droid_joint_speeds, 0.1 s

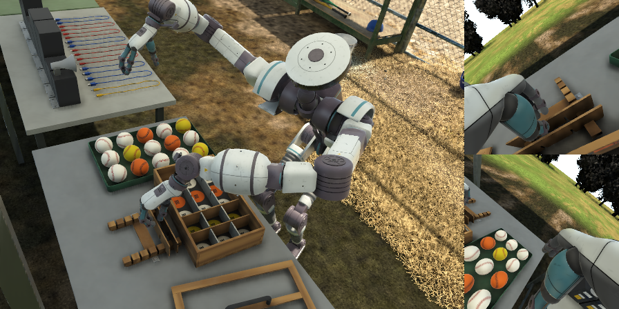R joints 95 104 -25 112 -84 83 -157, 533 -594 342, 1 0 -100, 99 -15 0, 119, tips 21 -14 152, 30 130 154, 6 130 155. L joints 142 18 -106 85 74 -56 56, 886 -104 83, 0 1 -100, -95 33 0, 12, tips 22 -41 153, 34 -74 155, 9 -74 154. Torso joints 260. Base. Camera 1471 595 1170, -62 -44 -65, -65 75 11

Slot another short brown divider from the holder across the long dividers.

[-0.01, -0.02, 0.04, -0.02, -0.01, 0.03, 0.00, 0.00, 0.000, 0.000, 0.000, 0.000, 0.000, 0.000, 0.000, 0.000, 0.000, 0.01, -0.03, -0.11, -0.02, 0.00, 0.10, 0.05, 0.90, 0.000, 0.000, 0.000, 0.000, 0.000, 0.000, 0.000, 0.000, 0.000, -0.009, 0.000, 0.000, 0.00]
